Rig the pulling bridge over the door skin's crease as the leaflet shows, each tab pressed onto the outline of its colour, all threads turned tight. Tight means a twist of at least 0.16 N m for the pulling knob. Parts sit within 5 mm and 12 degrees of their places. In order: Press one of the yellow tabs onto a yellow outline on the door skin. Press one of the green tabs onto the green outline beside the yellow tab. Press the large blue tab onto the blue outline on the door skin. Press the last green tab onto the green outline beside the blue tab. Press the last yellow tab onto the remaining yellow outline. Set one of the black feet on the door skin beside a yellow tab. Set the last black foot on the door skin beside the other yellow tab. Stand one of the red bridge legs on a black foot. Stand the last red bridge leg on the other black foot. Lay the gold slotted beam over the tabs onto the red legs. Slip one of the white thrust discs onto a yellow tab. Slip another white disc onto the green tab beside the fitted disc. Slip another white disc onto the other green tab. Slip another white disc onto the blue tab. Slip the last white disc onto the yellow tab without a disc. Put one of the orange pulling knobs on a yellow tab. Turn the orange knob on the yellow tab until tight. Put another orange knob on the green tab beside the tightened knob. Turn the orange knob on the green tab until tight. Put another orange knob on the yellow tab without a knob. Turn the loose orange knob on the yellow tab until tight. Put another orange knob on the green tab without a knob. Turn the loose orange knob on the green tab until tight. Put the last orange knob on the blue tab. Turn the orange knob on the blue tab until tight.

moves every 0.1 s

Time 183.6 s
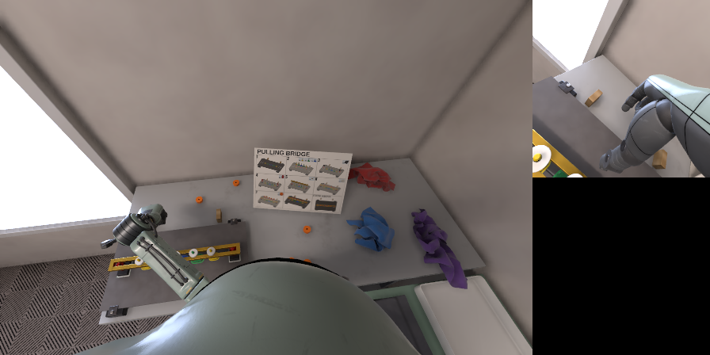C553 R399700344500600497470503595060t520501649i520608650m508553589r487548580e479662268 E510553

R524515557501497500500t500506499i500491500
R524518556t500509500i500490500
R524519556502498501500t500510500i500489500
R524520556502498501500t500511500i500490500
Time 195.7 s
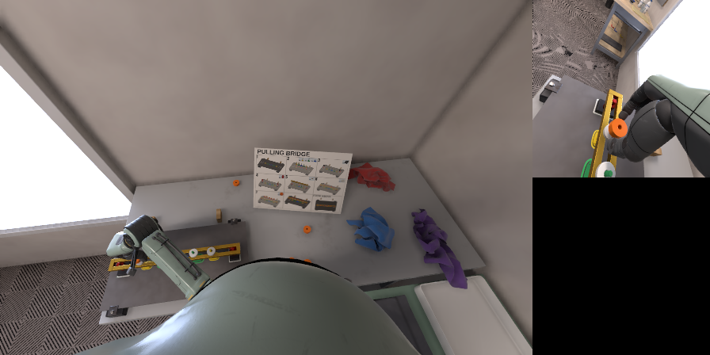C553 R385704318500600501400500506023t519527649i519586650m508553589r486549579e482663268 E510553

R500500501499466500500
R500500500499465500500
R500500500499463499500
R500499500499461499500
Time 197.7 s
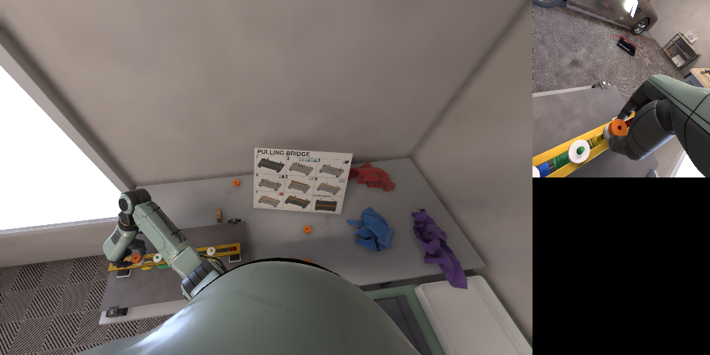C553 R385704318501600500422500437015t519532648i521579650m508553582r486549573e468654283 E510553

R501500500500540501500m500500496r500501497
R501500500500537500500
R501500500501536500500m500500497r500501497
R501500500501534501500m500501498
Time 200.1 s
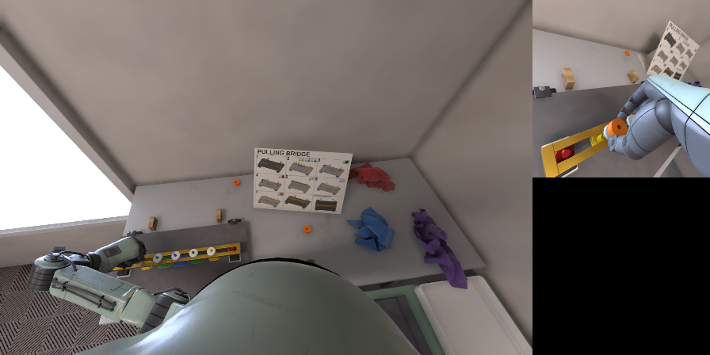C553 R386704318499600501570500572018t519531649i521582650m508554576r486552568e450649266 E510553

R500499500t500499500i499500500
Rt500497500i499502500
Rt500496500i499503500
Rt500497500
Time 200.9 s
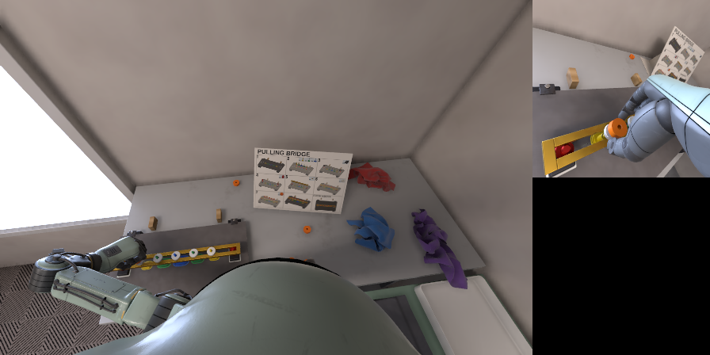C553 R385704318500600500560500580023t519527649i520585650m508553582r486548575e453651265 E510553

R501500500500464500500m500500503r500500504
R501500500500460500500r500500503
R501500500500461501500m500500503
R501500501500462501500m500500503
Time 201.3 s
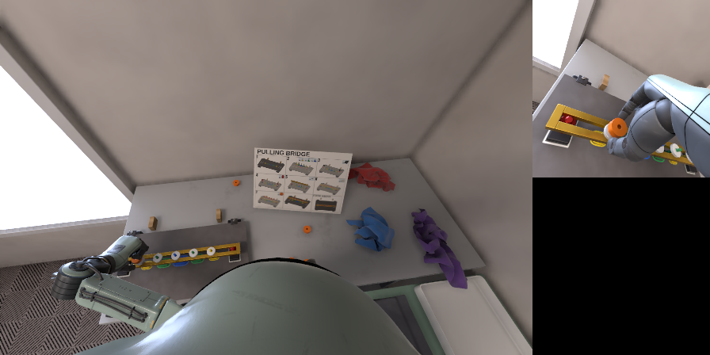C553 R385704318500600500507500600023t519527649i520585650m508553585r486548579e468660261 E510553

R501501501501463501500
R500501501501465501500m500500502
R500500500500467501500m500500502
R500499500500468501500
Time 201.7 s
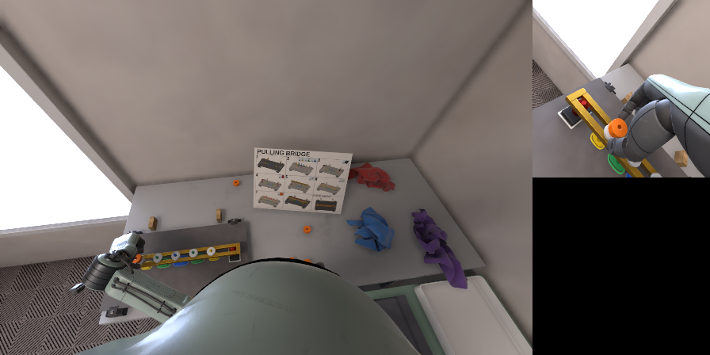C553 R385704318501600500454500589023t519527649i520585650m508553588r486548579e480664259 E510553

R501500500500469501500
R500500501499470501500
R500500501499470501500
R500500501500470501500
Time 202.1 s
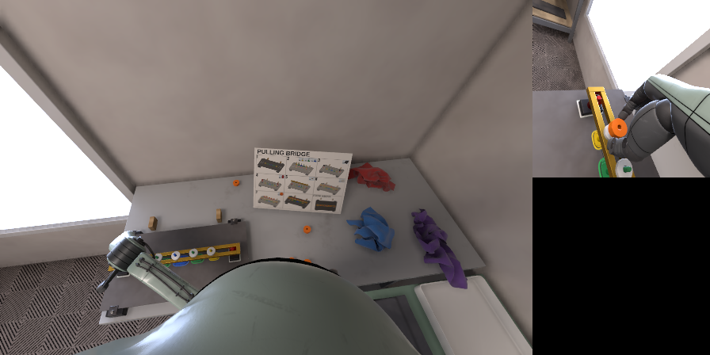C553 R385704318500600500418500557023t519527649i520585650m508553589r486548579e485665261 E510553

R500500500500470500500
R500500500499470500500
R500500500499469500500
R500500501499469500500
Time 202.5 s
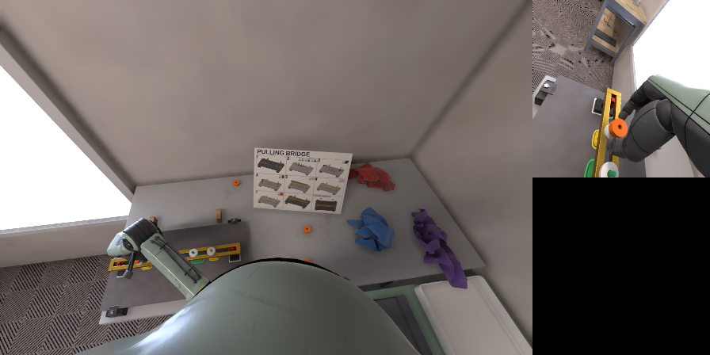C553 R385704318500600501401500513023t519527649i520585650m508553589r486548579e482663266 E510553

R500500501499467500500
R500500500499465500500
R500500500499465500500
R500500500499463499500
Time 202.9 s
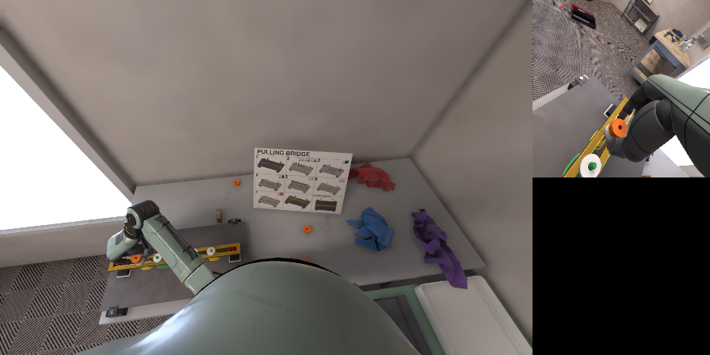C553 R385704318499600501408500461023t519527649i520585650m508553589r486548579e475658276 E510553

R500499500499460499500
R499499500499461499500t500502500i500498500
R499499500499469499500t500504499i500495499
R500499500499478499500t500500501i500499500
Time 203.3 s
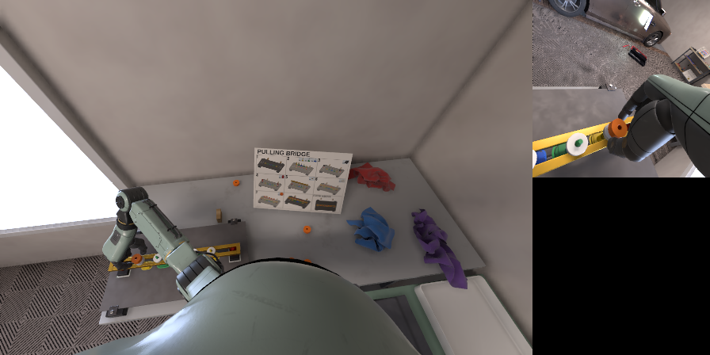C553 R385704318499600500443500418020t519529648i520584650m508553589r486548579e462649288 E510553

R501499500500489499500t500502500i500497500
Rt500503500i500496500
Rt500506500
Ri501495500
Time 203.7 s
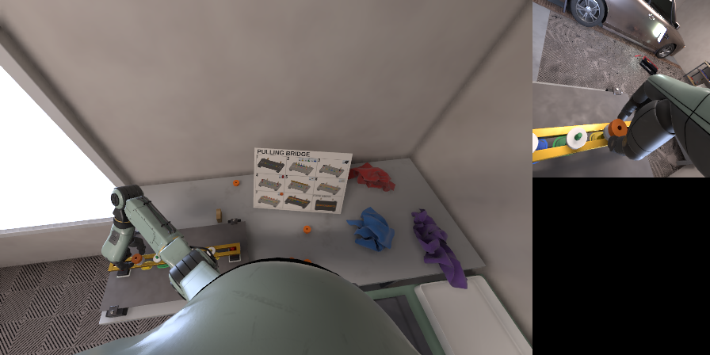C553 R385704318500600500451500413017t519531649i520581650m508553589r486548579e460647290 E510553

R500500500t500502499i500497499
Rt501508498i502490498m500500498r500501498
Rt502516495i503483495m500500496r500500496
R501500500500503500500t502518495i503481495
R501500500500514500500t502519495m500500496r500500497
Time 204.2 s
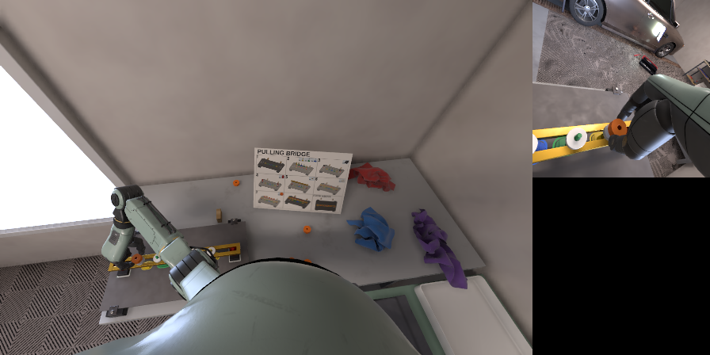C553 R385704318500600500450500413014t519533648i521579650m508553586r486549577e460647289 E510553

R501500500500525500500m500500496r500500497
R501500500500534501500m500500496r500500497
R501500500500539501500m500500496r500501497
R501500500500539500500m500500496r500501497
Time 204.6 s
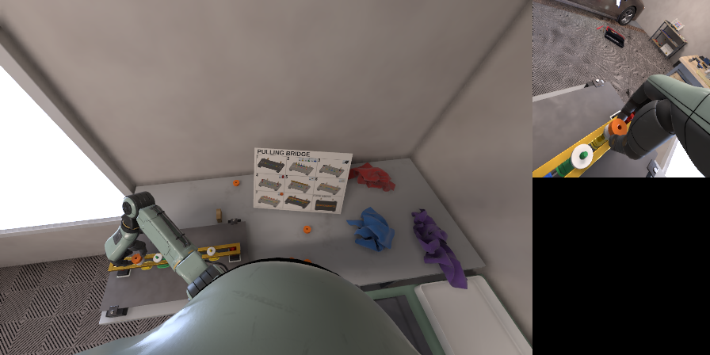C553 R385704318500600500415500448014t519533648i521579650m508553581r486549572e471656280 E510553

R500500500500538500500
R500500499501537501500i503481494m500500497r500501497
R501500499501535501500
R501500499501533500500m500501498r500501498
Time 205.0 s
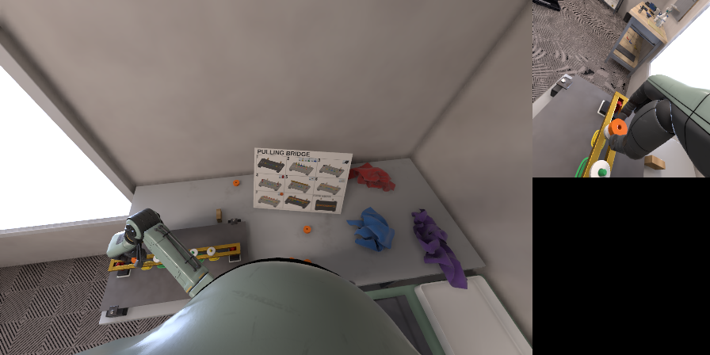C553 R385704318500600500400500502014t519533648i521579650m508553577r486550569e481662269 E510553

R500500500501531500500
R500500500501531500500t503517495r500501499
R501500499500531500500
R501500499500530500500
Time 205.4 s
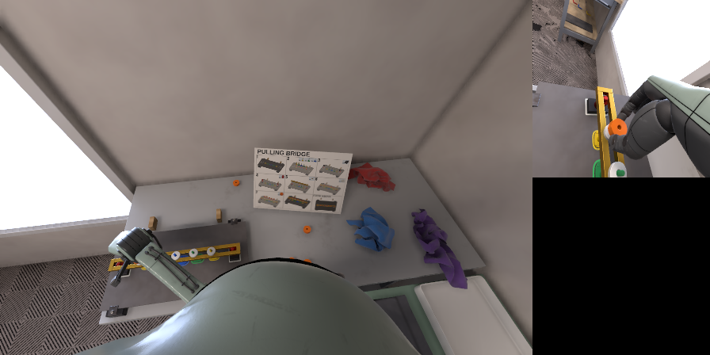C553 R385704318500600499412500548014t519533648i521579650m508554576r486551568e485664262 E510553

R500500499501530500500
R500500499501530500500
R500500499500531499500
R500500499500531499500
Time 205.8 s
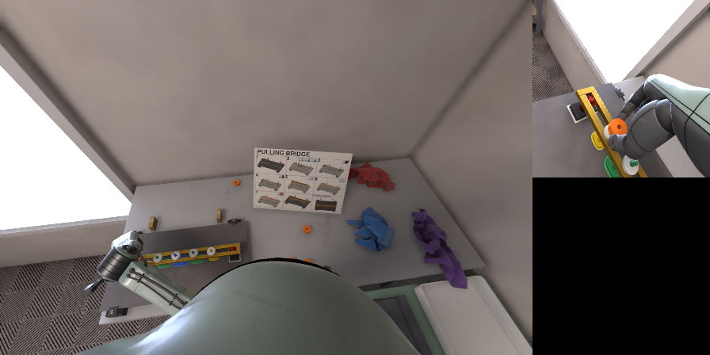C553 R385704318499600500444500583014t520533648i521579650m508554576r486551568e483664259 E510553

R500500499501531499500
R500500499500533499500
R500500499500536499500
R500500499500537499500
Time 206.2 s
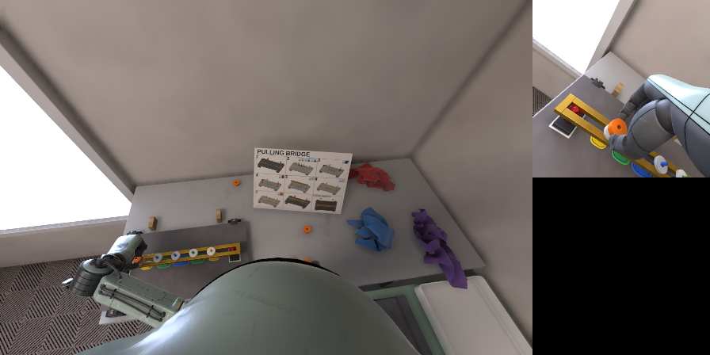C553 R385705318499600500492500600014t520533648i521579650m508554576r486551568e473661260 E510553

R500500499500538499500
R500500499500540499500
R499500499499540499500t502515497i501485496
R499500499499534499500t501506499i500494499
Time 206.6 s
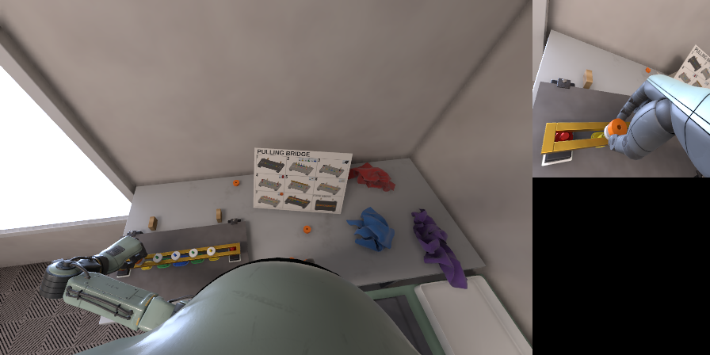C553 R385705318498600501550500587014t520533648i521579650m508554576r486551568e457654263 E510553

R500500499499525499500t500499500i501500500
R500499499499514499500i501500500
R500499499499505499500t500499500i500501500
hold
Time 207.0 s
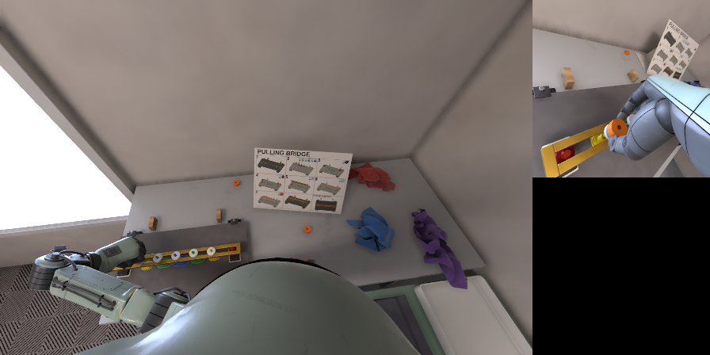C553 R385704318499600500570500572017t519531648i521581650m508554576r486551568e450649266 E510553

Rt501497500i500502500
Rt501497500i500503500
Ri500503499
Rt500499500m500500501r500499501
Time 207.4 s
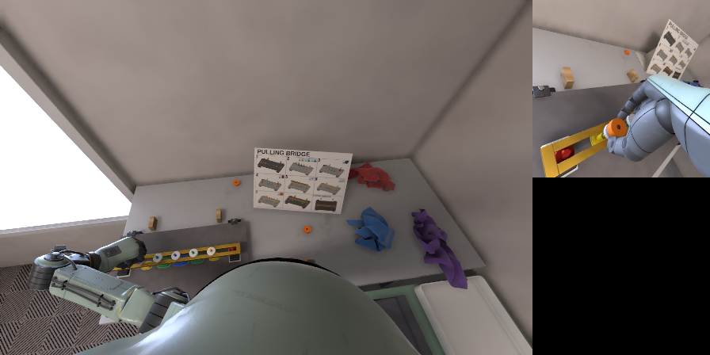C553 R385704318499600500570500572021t520529648i521583650m508554576r486551568e449649266 E510553

R500500500500493500500i499501500m500499506r500498506
R500500500500482500500t500499500m500500507r500497508
R501500500500471500500m500500507r500498508
R501500500501463500500m499500507r500499506
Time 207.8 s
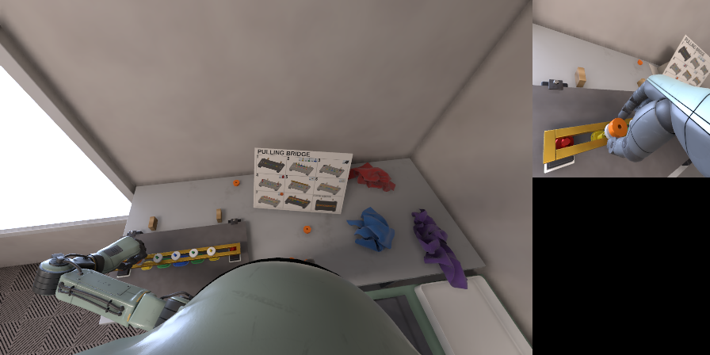C553 R385705318500600499549500587023t520528648i520585650m508554583r486548575e456653263 E510553

R501500500501460501500m500498505r500500504
R501500500500461501500m500499504
R501501501500462500500m500500502
R500501501500463501500m500500502
